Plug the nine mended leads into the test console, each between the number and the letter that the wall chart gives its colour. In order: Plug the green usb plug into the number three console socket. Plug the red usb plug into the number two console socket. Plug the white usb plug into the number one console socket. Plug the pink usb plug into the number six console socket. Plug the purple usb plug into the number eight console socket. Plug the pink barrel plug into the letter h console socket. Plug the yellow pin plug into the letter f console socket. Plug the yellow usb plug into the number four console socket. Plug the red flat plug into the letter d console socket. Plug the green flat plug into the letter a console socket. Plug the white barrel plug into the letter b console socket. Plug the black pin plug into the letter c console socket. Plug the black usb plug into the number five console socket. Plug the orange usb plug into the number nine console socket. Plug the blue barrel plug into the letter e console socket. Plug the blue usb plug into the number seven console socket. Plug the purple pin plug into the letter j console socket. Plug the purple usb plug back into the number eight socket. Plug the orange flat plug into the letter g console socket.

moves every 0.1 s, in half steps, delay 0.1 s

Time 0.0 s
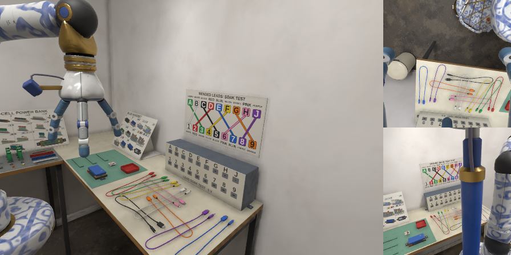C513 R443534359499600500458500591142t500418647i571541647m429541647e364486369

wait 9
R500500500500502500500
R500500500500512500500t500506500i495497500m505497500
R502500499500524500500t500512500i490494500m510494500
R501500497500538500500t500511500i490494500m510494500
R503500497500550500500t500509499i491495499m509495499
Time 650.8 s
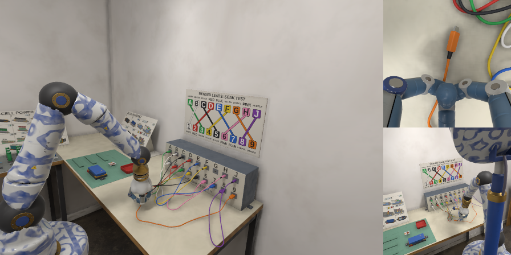C513 R457632438496598521598508482006t500494629i500505627m518489599e409516391

R562492460498506501500m500500496
R564496461500506500500
R565498463499506498500
R567500467499508498500
R567502473500508500500
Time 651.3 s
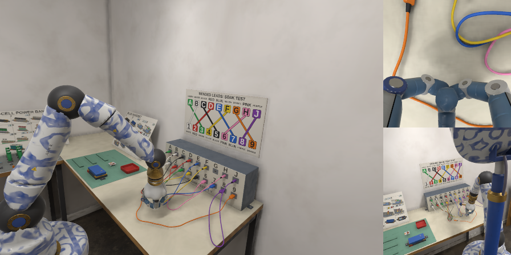C513 R474630428497598521597508477006t500494629i500505627m518489596e417519391

R570504480500506500500
R572506492499506498500
R572510503499506498500
R569514515
R565518520502504499500
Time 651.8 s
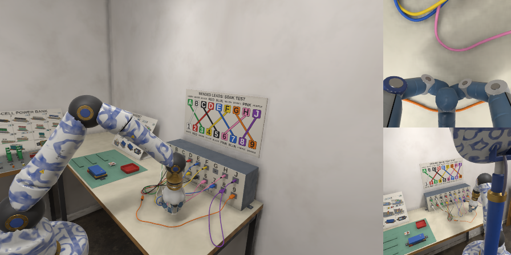C513 R493633427497598520596509472006t500494629i500505627m518489596e430527395

R551518522
R533518520
R519514516
R510510509
R504506505
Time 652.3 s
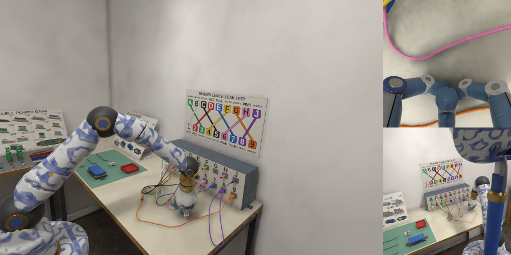C513 R502637431497598521595509471006t500494629i500505627m518489596e437533398

R501502502
hold
hold
R492482495t500492504i511503506m476514534
R479464489i511504506m471517536
R458450490t500493503i511503505
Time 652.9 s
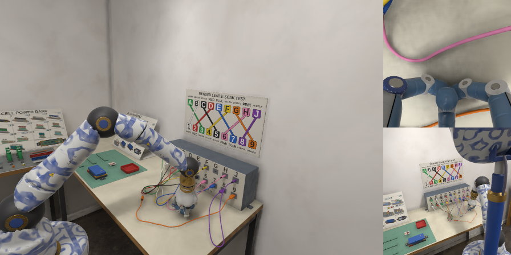C513 R501635431498598521595508471004t500490631i505506629m510494612e434530397

R436450494498502501500i505500502m483510513
R413458502498504501500i502499500
R401468509500506500500i501499500
R396480518501506502500
R395488526499506503500
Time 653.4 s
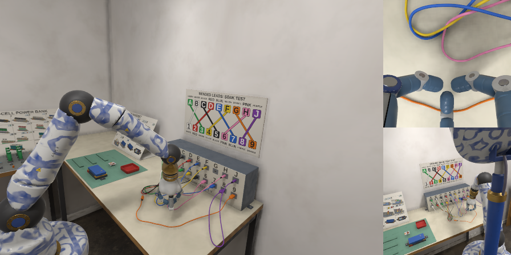C513 R480624431500598522594507467012t500485633i512507633m488507633e415518392

R400500541499506503500
R408510551499506503500
R426514547499506503500
R444512538
R462508525500502500500
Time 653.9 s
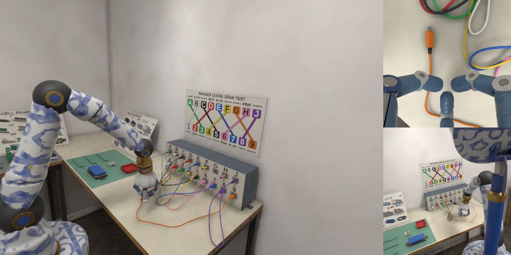C513 R457626442500598521592508462013t500485633i512507633m488507633e405515391

R477504517500502500500
R488502509
hold
hold
hold
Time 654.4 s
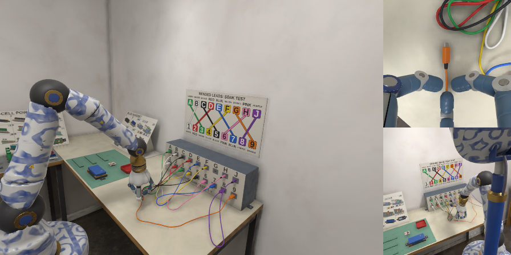C513 R452627445500598521592508461013t500485633i512507633m488507633e404515391

Rm507496501
Rm512493490
Rm512493490
Rm512493489
Rm510494488
Rm510495487
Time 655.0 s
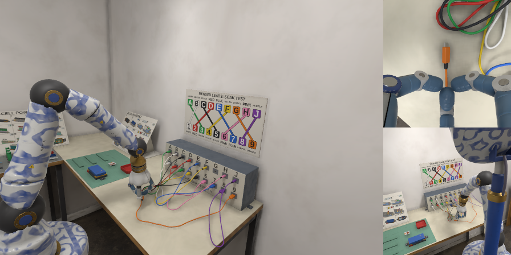C513 R453627445500598521592508461005t500485633i512507633m502499623e404515391

Rm509495487
Rm508496486
Rm507496486
Rm506496487
Rm504497491
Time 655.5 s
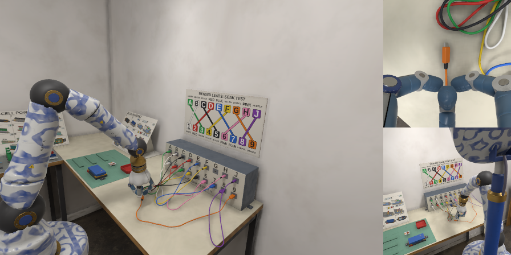C513 R453627445500598521592508461014t500486633i512507633m515492602e404515391

hold
R499500503
R496506512
R492514524500502500500
R492526529
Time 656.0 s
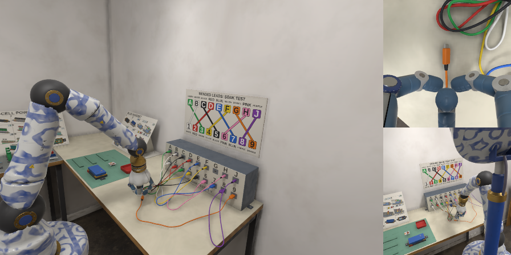C513 R452627447500598521592508461017t500486633i512507633m518489595e404515393

R491536527502502499500
R493532515502502499500
R493522505
R492512501
R489504500
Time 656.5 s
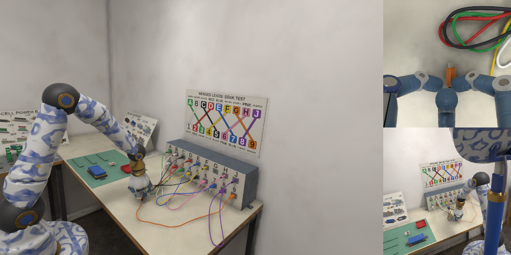C513 R450635451501598521591508459017t500485633i512507633m518489595e407517398

R489500498
R489500498
R493500498
hold
hold
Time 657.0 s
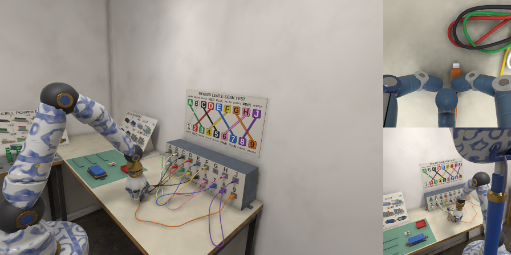C513 R447635451501598521591508459017t500485633i512507633m518489595e406517397

hold
R507502489
R514504480
R515508484
R509514495
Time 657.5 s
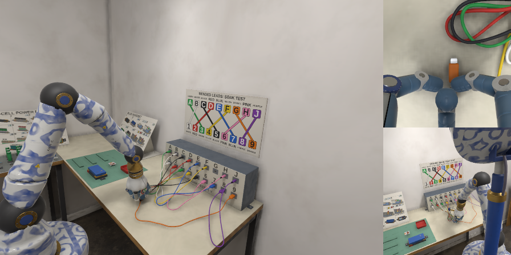C513 R449636449501598521591508460017t500485633i512507633m518489595e407517396

R504512500
R501510502
hold
hold
hold
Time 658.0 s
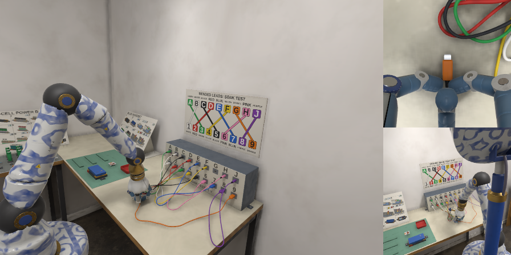C513 R450637449501598522591508459015t500485633i511504629m518489595e408517397

R496500501
R497492499
R499492496
R502496495
R502504495
R502510499
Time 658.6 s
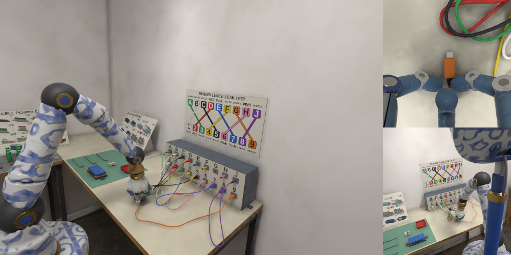C513 R450636448501598521591508459017t500485633i512507632m518489595e407517396

R500508504
R498504505
hold
R499504503
hold
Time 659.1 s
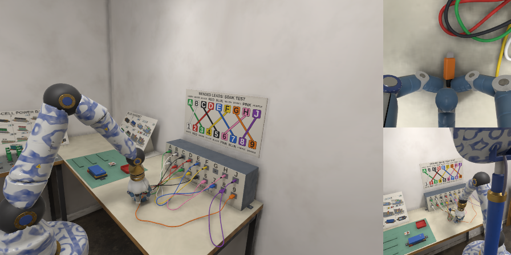C513 R450637448501598521591508459016t500486632i512507632m518489595e408517397

hold
R498502501
R496500501
R494502502
R494502500
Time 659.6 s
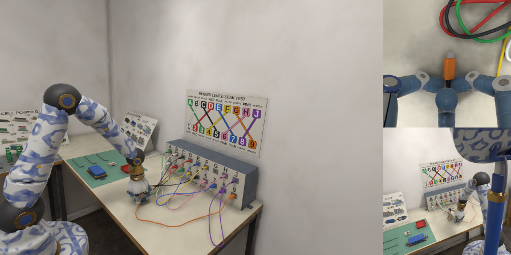C513 R450637449501598521591508459016t500487632i512507632m518489595e408517397

hold
hold
hold
Rt500504501i496498500m479513537
hold
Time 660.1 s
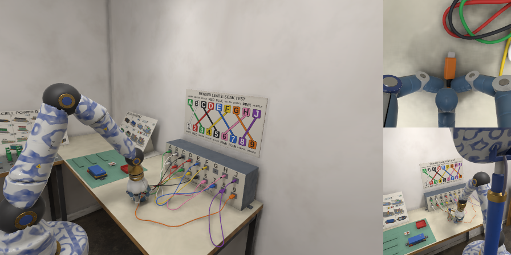C513 R449637449501598521591508459014t500487632i512507632m516490603e408517397

R500502500t500504501i496498500
Rt500504501i496497501m491505512
Rt500505500i496496500m493503511
Rt500505500i495496499
Rt500506499i494495498
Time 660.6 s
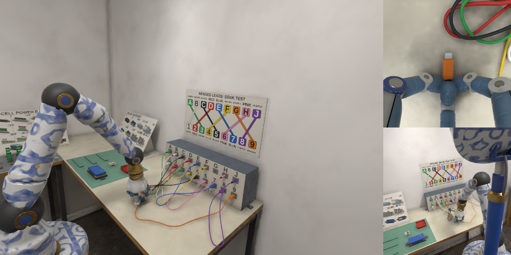C513 R449637449501598521591508460003t500491634i509507635m508497624e407517397

Rt500507499
Rt500503498i493494497
Rt500504496i495495495m494502506
Rt500506495i493493493m496501505
Ri493494494
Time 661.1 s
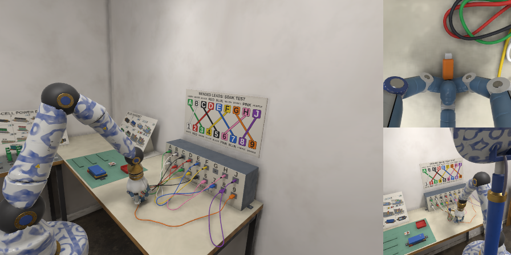C513 R449637449501598521591508460003t500491634i508507634m508497624e407517397

R500508500
R501508502
hold
R501508502
hold
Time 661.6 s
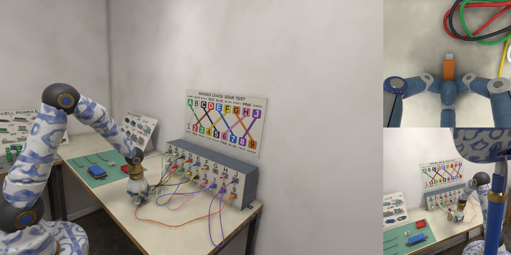C513 R449637449501598521591508460003t500491634i508507634m509497623e407517397

hold
R501508502m505495492
hold
Rm505496492
R501506502t500505498i496494497m505497492
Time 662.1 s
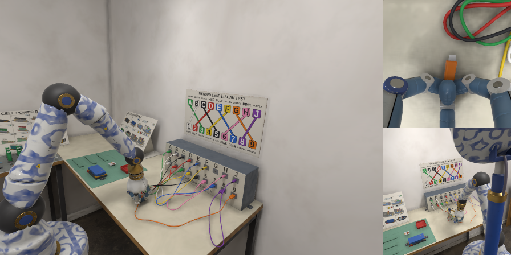C513 R449637449501598521591508460005t500492633i506507633m513493616e407517397

Rm505497491
Ri496494497m504497491
Rt500504498m503498492
hold
hold
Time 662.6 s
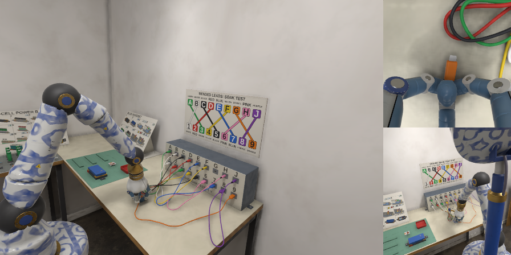C513 R449637449501598521591508460009t500493633i506507633m518489605e407517397

R502486499
R504466499501502502500
R517446487503508501500m500500496
R533438473507514502500
R547438461511522500500m500500496
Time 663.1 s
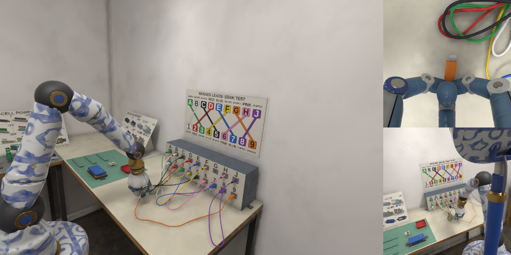C513 R453627447502597524589510455010t500492633i506507633m518489601e404515391

R558440455513526500500m500500496
R567442456513528501500m500500496
R573446460513528501500m500500496
R578450469513528500500
R582452478512526498500
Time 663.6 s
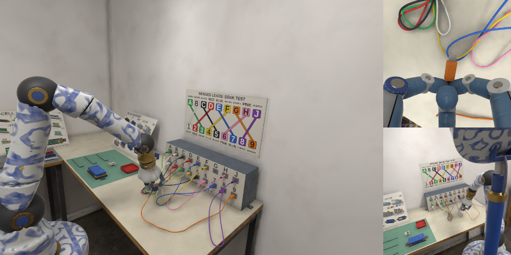C513 R471612436509594534574517435009t500492633i506507633m518489596e402513384

R586456489511526496500
R589462499511526496500
R590466507511524496500
R591472515511524496500
R589480527511522494500
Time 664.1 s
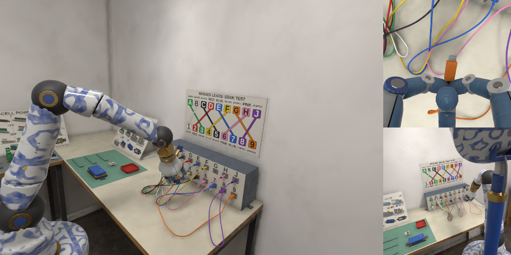C513 R495602437519589540558522422009t500492633i506507633m518489596e411516388

R586488536511520494500
R580500549509516495500
R575512559507514495500
R571526563505510496500
R564534562503506497500
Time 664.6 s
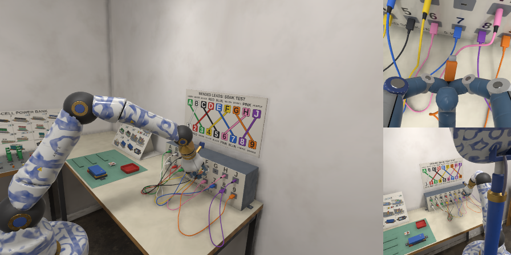C513 R517603450528586542547526416009t500492633i506507633m518489596e425525398

R549534552
R534528539
R521520526
R513514517
R508508510501500497500
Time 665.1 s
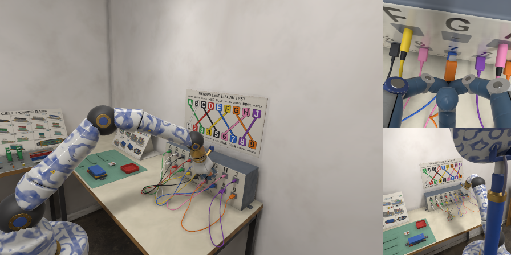C513 R526609459529586542547526416009t500492633i506507633m518489596e434534405

R504504505
R503500503
R501500502
hold
hold
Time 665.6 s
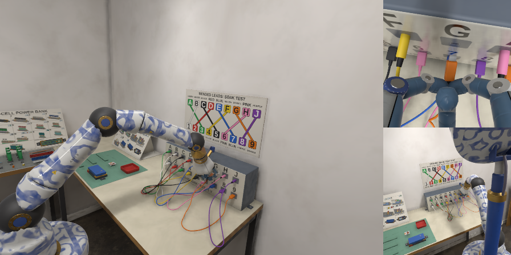C513 R526610460530586543547526416009t500492633i506507633m518489596e435534406

R504498505
R508500510
R509500512
R507500508
R506498504
R506498504
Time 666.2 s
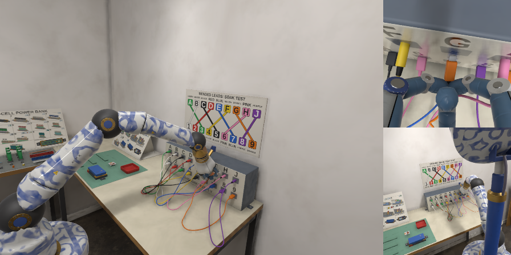C513 R528610462529586542547526416009t500492633i506507633m518489596e436537407

R504496505
R503494503
R503492503
R503490503
R501490504504500499500
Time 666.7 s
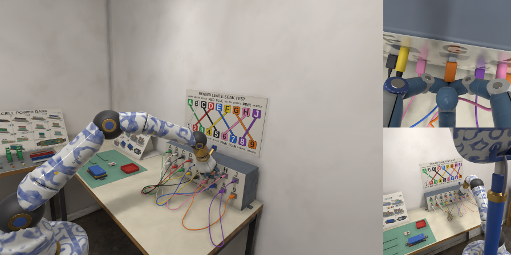C513 R529609463529586542547526416009t500493633i505508633m518489596e437537407

R503488501505500496500
R503488501505500496500
R503488503505500496500
R505488502505500496500
R505488502505502496500i499493498
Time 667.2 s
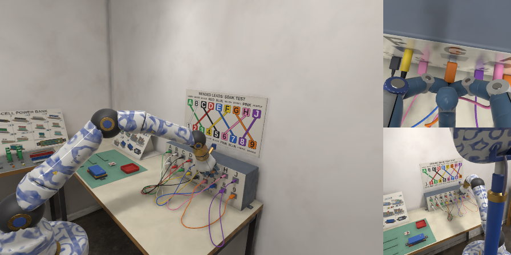C513 R529607463531583546548528417009t500492634i504508632m518489596e435535405

Rt500503498
hold
hold
R514498510
R520498514
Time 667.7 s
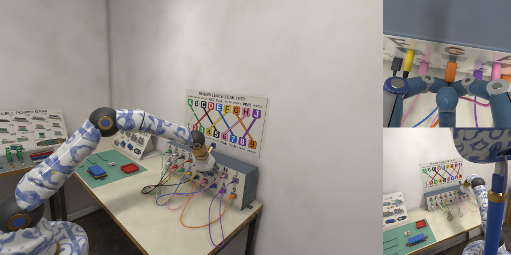C513 R528606463532583546548528417009t500492633i504507632m518489596e435535405

R523498515
R524496512503500497500
R526494512
R528490511
R503504503500500500500
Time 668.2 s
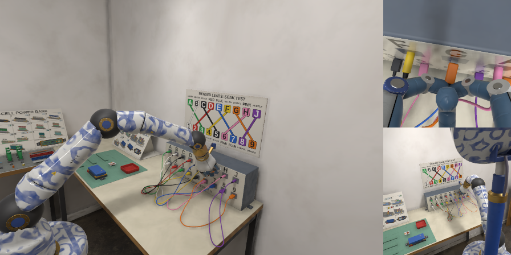C513 R529606464531582547549528417009t500493632i504508631m518489596e436536405

Rt500502500
hold
hold
hold
hold
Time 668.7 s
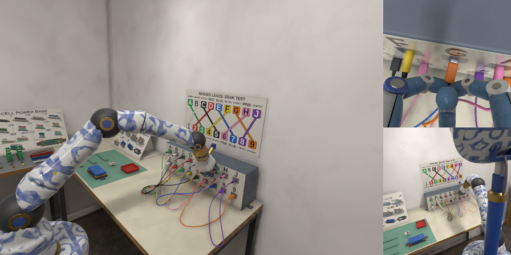C513 R529607463531583547549528417009t500492633i504507632m518489596e436535405

hold
R508496504499500498500
R510494503499500496500
R511490502497502493500
R512488504497502491500t500502499
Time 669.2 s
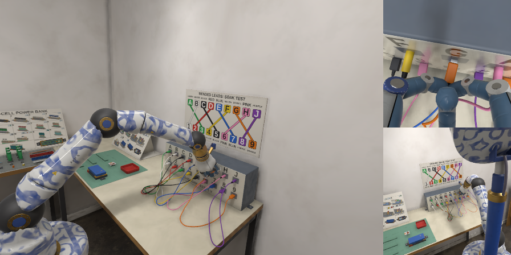C513 R529607463532583546550527417009t500492634i503507632m518489596e435535405

R512488504497500491500
R513490506497500493500
R514492508498502494500
hold
hold
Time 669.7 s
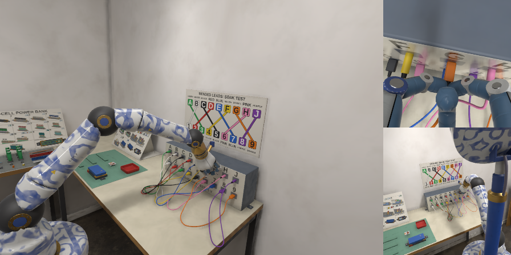C513 R530605463537582544551521417009t500491634i504507632m518489596e434534406

R510498505
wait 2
R511498507502502499500
R514498510503502501500
R518498513503500503500
R520498514503500503500
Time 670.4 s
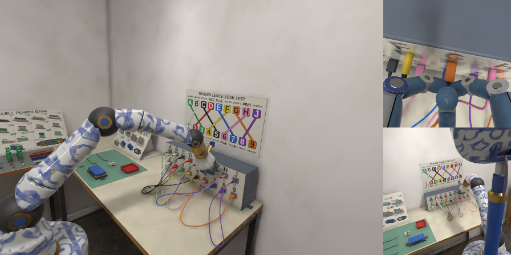C513 R530605464535582544551523417009t500492633i504507631m518489596e435535406

hold
R520500514
R516500509504502499500
R510500505504504500500t500501500
hold
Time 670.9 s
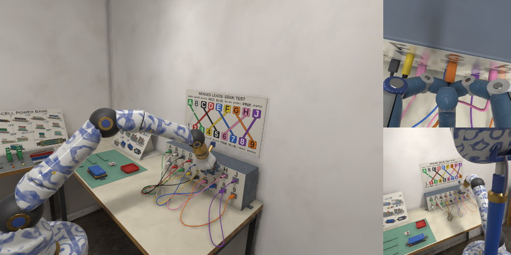C513 R530605464534582546550525417009t500492633i505507631m518489596e435535406

R510500505
R510498505500500500500
hold
hold
Rt500493500i506504505
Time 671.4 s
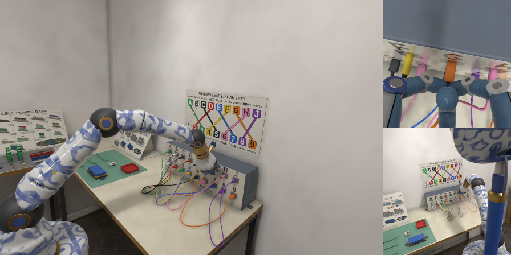C513 R530605463534582546550525417009t500491633i505507631m518489596e435535406

Rt500494500i508504505
Rt500494500i510502505
Rt500493501i512499505
Rt500492503i512499504
Rt500490505i507501504
